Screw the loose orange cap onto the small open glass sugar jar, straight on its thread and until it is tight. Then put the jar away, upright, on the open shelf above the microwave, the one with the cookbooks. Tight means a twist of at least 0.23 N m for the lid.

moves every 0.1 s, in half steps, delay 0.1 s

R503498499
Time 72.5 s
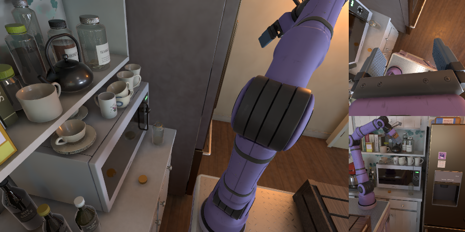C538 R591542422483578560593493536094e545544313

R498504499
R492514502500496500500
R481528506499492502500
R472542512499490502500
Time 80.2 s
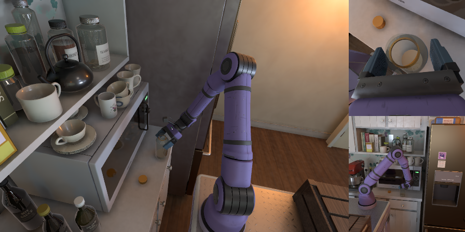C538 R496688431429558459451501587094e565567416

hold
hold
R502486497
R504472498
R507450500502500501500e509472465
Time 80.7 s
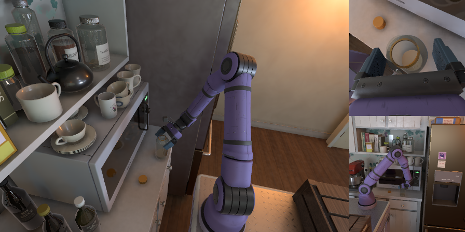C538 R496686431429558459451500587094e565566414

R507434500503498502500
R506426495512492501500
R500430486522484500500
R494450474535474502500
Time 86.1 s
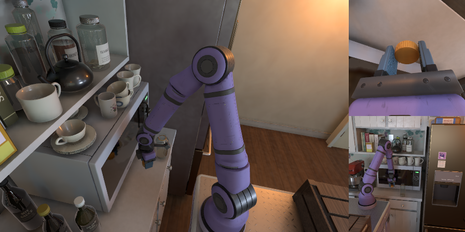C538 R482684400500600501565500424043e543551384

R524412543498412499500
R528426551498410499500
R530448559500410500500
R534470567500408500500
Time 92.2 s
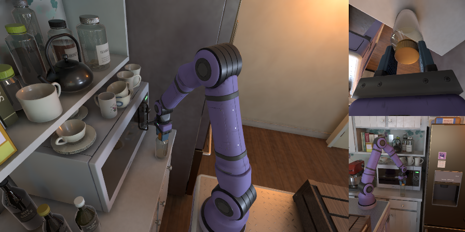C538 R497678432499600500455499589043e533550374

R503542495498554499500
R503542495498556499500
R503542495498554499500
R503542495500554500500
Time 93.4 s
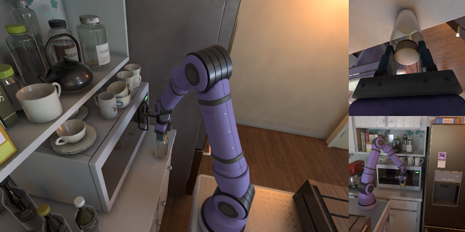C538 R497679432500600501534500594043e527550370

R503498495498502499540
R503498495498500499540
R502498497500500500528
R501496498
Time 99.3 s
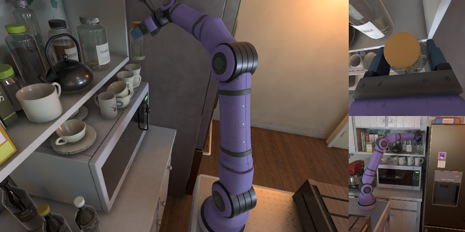C538 R458561480419557514517500598071e547549382

hold
hold
hold
R502496497
R499496497
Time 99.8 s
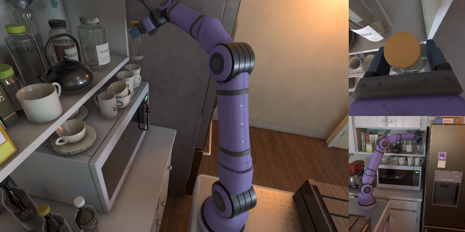C538 R457561481419557515518500598071e546549383

R491496499
R478498500
R456500504
R438498506
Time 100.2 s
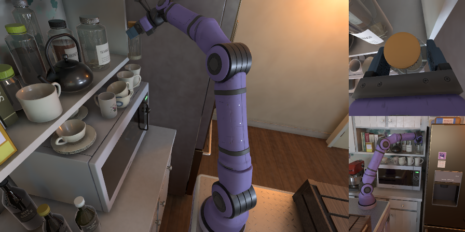C538 R451561482419557515518500598071e543551385

R425502507
R421500509
R421502509
R427502508
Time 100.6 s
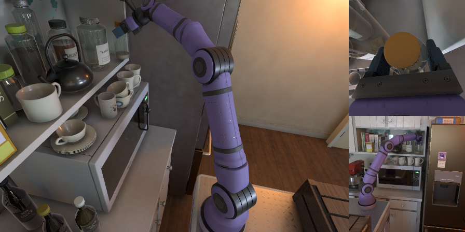C538 R434563484420558514518500598071e532558394

R443504505
R462508503
R481510499
R495512497
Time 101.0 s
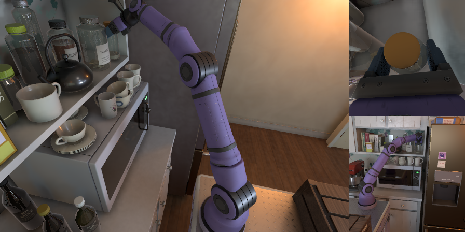C538 R424565486420558514518500598071e525564398

R505506496
R505502496
R502504497
R502504497
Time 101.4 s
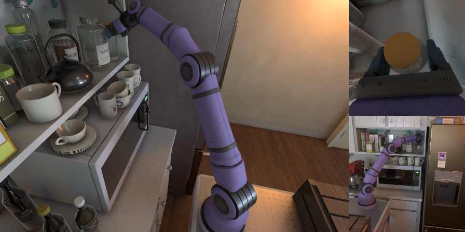C538 R424566486419557515518500598071e526563397

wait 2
R502502497
R502500497498500499513
hold
R502498497
hold
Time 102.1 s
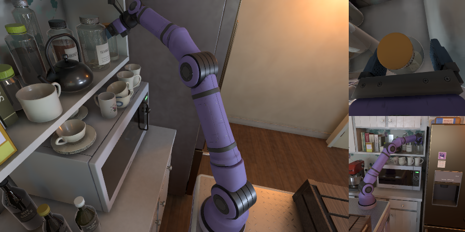C538 R424566486419557515518501598084e525563397

hold
R508494496
R516490494502500501503
R530486492
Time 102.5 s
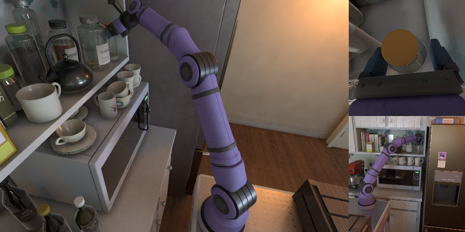C538 R425566486419557515518501598085e526562397

R544482489500500500504
R563482485
R579482484500500500503
R592482479
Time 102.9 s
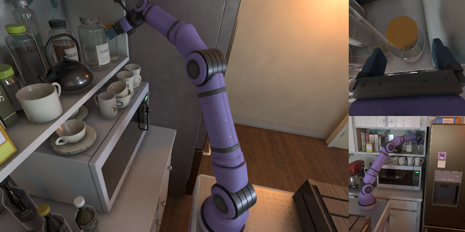C538 R435563484419557515518500598094e535556391

R597486479
R593490481
R579494484
R555494487
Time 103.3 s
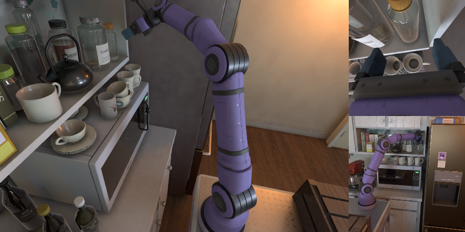C538 R454561480419557515518500598094e546549382

R537496489
R519496494
hold
hold
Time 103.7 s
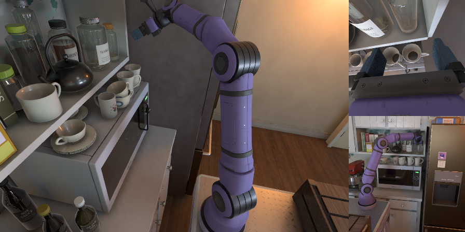C538 R461561479419557515518500598094e548548379

R502498497
hold
hold
hold
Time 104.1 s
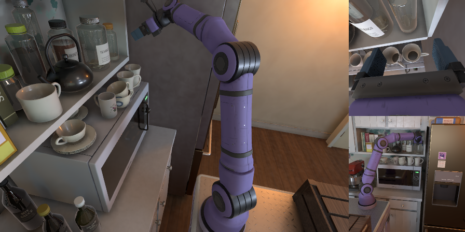C538 R461561479419557515518500598094e548548379

hold
hold
hold
hold
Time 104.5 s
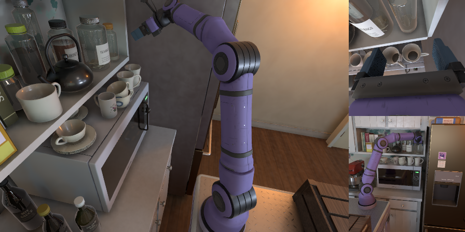C538 R461561479419557515518500598094e548548379

done
